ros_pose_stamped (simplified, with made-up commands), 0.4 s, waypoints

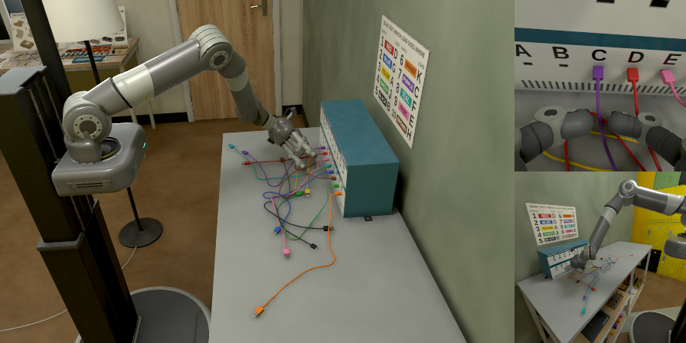R 717 354 79, 79 -5 -61, -3 -100 4, 13, tips 0 -19 158, 30 124 157, 0 17 160, -30 127 155. Base. Camera 510 -1015 893, 0 83 -55, 100 -4 -5
pose: {position: {x: 0.7165, y: 0.3539, z: 0.0786}, orientation: {x: 0.897, y: -0.004, z: 0.442, w: 0.024}}
gripper: {position: 0.0132}
thumb: {thumb_x: 0.0000, thumb_y: -0.0191, thumb_z: 0.1575}
index: {index_x: 0.0303, index_y: 0.1243, index_z: 0.1571}
middle: {middle_x: 0.0000, middle_y: 0.0175, middle_z: 0.1602}
ring: {ring_x: -0.0303, ring_y: 0.1266, ring_z: 0.1551}
base: {forward: 0.0000, left: 0.0000, turn_left: 0.000}

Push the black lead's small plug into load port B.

pose: {position: {x: 0.6927, y: 0.3356, z: 0.1271}, orientation: {x: 0.949, y: -0.030, z: 0.312, w: 0.028}}
gripper: {position: 0.0133}
thumb: {thumb_x: 0.0000, thumb_y: -0.0192, thumb_z: 0.1581}
index: {index_x: 0.0303, index_y: 0.1242, index_z: 0.1572}
middle: {middle_x: 0.0000, middle_y: 0.0164, middle_z: 0.1603}
ring: {ring_x: -0.0303, ring_y: 0.1255, ring_z: 0.1563}
